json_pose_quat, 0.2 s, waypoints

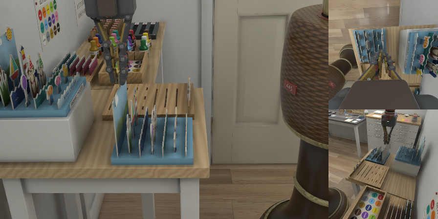R 700 147 965, -1 0 -100, 95 -31 -1, 6. Camera 808 943 1261, -22 -87 -43, -96 26 -4
{"arm": {"position": [0.700, 0.147, 0.965], "rotation": [0.004, -0.811, -0.585, 0.004], "gripper": 0.006}}

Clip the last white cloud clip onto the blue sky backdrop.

{"arm": {"position": [0.698, 0.147, 0.961], "rotation": [0.010, -0.811, -0.585, 0.011], "gripper": 0.000}}
